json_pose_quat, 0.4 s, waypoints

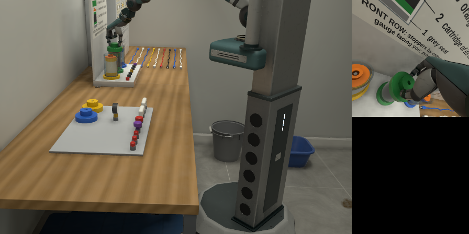R 709 269 180, 0 0 -100, 93 37 -1, 25, tips 15 19 124, 15 73 126, 7 45 63. Base. Camera -828 1379 518, 65 -67 -37, -71 -70 3
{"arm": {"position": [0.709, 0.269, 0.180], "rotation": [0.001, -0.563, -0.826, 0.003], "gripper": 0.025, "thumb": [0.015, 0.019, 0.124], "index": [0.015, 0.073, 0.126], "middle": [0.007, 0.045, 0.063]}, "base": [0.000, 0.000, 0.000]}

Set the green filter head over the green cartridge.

{"arm": {"position": [0.709, 0.269, 0.179], "gripper": 0.040, "thumb": [0.015, 0.009, 0.124], "index": [0.015, 0.084, 0.126], "middle": [0.007, 0.045, 0.069]}}
